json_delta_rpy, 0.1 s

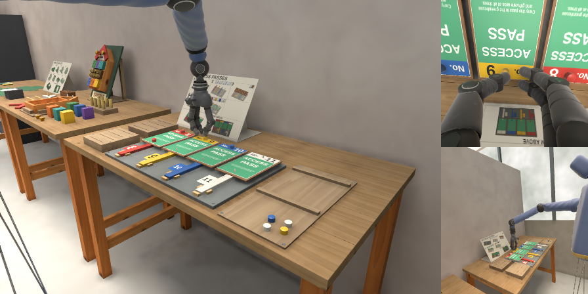R 896 -105 53, 0 -2 -100, -8 100 -2, 15, tips 0 -20 176, 15 18 178, -15 18 178. Base. Camera 112 -1089 444, 63 70 -35, 74 -67 -1

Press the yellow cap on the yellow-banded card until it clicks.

{"arm": {"position": {"x": -1.4, "y": -5.5, "z": 6.5}, "grip": 0.18}}
